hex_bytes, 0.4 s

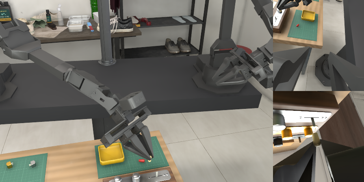R 30 446 453, 63 56 -54, 67 -4 74, 8. L 236 337 637, -81 58 -8, -10 0 99, 27. Camera 538, 0 50 86, 100 1 0

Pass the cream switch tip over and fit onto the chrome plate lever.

7FA7F38197FB7E179DFFF800800800800800800964
